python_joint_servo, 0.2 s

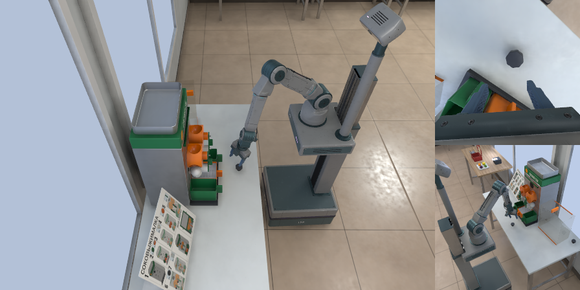R joints -14 47 14 115 111 -19 50, 521 185 114, 24 -4 -97, -60 78 -18, 70. Torso joints 599. Base. Camera 662 1308 1547, -2 -65 -76, -100 4 -1
arm.servo_j([-0.249, 0.814, 0.240, 2.003, 1.939, -0.330, 0.875])
arm.gripper.move(0.070)
torso.move(0.599)
base.move(0.000, 0.000, 0.000)

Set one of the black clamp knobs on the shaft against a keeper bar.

arm.servo_j([-0.068, 0.899, 0.426, 1.967, 2.096, -0.441, 0.578])
